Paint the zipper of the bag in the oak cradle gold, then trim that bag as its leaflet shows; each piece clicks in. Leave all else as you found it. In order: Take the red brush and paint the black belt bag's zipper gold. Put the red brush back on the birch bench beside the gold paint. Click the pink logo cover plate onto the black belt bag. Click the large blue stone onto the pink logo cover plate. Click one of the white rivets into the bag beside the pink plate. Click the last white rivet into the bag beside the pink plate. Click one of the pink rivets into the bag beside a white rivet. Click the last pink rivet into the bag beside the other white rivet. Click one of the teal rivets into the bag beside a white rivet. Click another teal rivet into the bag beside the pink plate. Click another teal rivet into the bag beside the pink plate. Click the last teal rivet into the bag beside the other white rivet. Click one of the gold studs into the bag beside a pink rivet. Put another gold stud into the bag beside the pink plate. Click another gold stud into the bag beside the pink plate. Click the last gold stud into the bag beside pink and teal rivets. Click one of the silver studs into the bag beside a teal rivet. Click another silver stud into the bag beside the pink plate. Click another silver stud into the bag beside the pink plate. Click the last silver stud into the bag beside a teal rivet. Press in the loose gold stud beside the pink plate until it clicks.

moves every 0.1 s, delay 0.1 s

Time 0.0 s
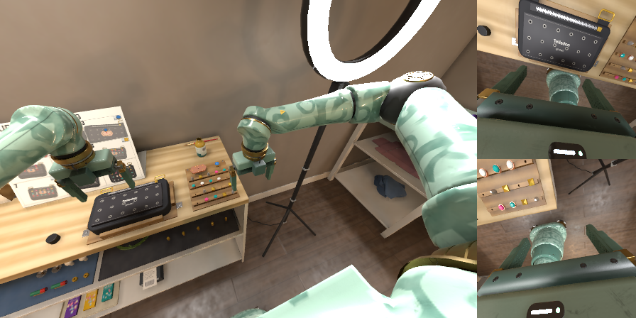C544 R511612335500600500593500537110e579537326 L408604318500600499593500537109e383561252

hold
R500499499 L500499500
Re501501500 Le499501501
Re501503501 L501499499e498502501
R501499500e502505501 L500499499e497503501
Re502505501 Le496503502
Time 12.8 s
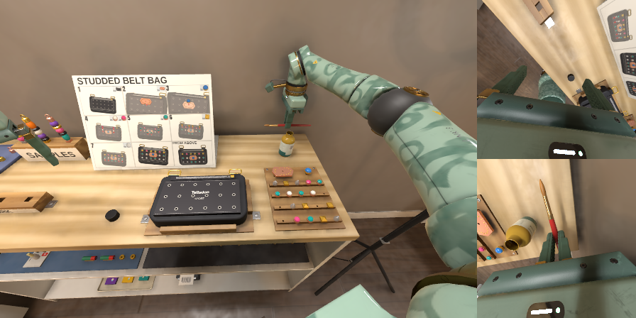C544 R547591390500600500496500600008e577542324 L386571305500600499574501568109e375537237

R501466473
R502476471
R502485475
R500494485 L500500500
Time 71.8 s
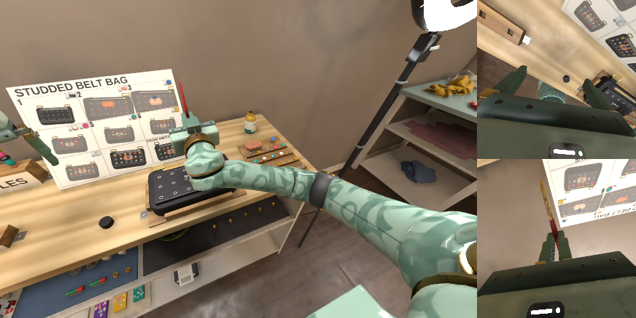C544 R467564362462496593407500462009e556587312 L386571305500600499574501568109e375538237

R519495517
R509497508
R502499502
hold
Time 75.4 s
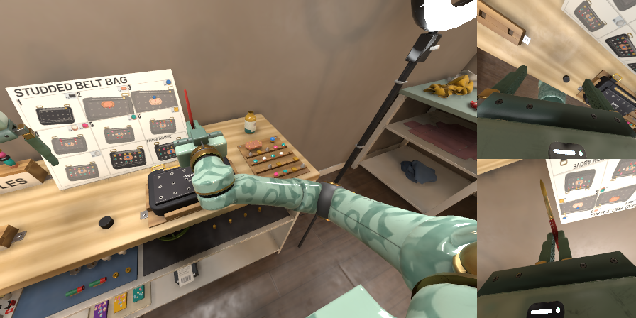C544 R470565350462497592407500462009e556593307 L386571305500600499574501568109e375537237

R521495508
R511497504
R503499501
hold
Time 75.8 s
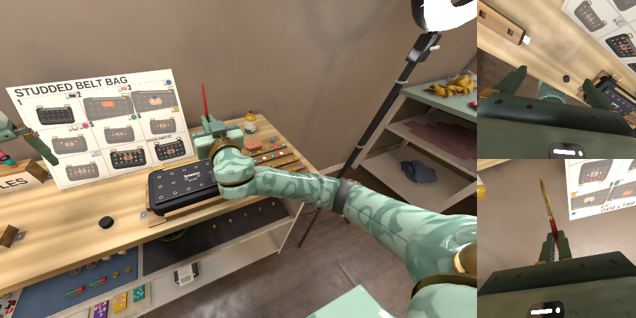C544 R478563353462496593407500462009e566591308 L386571305500600499574501568109e375537237

hold
R508497506e510493504
R518494513
R526491520
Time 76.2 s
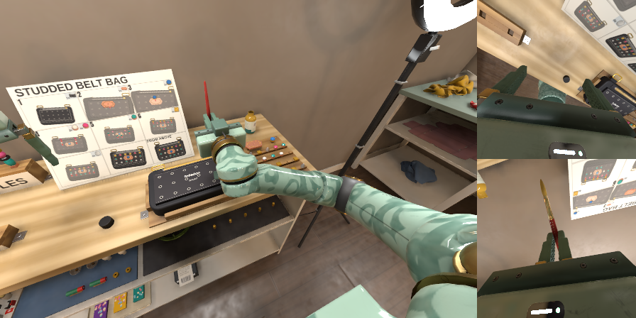C544 R482562356462496593407500462009e570589310 L386571305500600499574501568109e375537237

R531488525
R533487526
R532488524499500500500
R525490519
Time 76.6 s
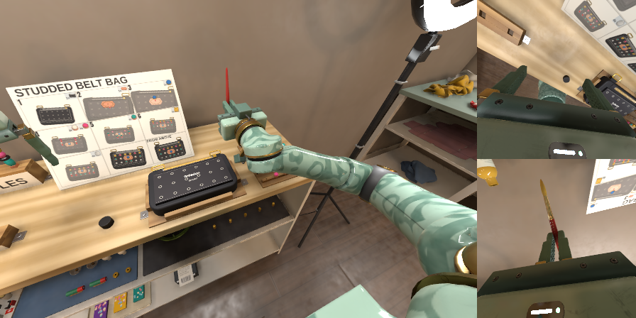C544 R494558366462497593407500462009e581582311 L386571305500600499574501568109e375538237

R517493514
R509496507
hold
hold
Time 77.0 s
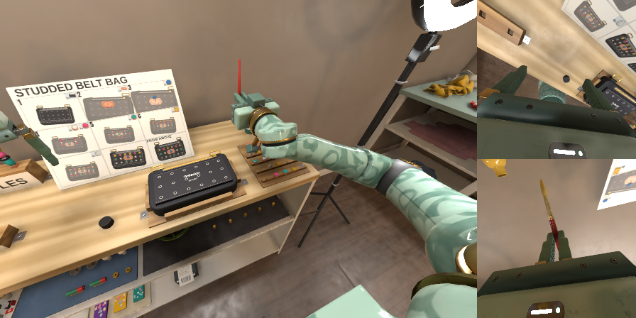C544 R500555371462497593407500462009e589577310 L386571305500600499574501568109e375538237

hold
hold
B500499501
B502493509
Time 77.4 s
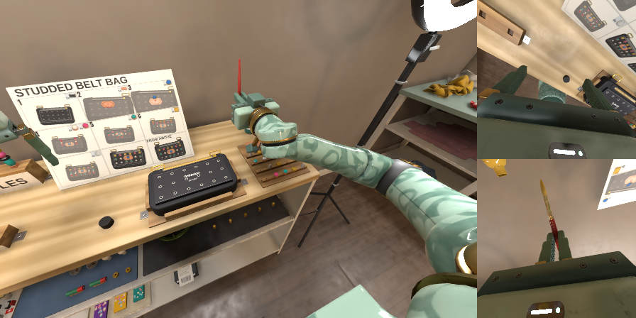C544 R500555371462497593407500462009e589577310 L386571305500600499574501568109e375537237

B507480523
B512467538
R503501502500500500500 B517457551
B519450559
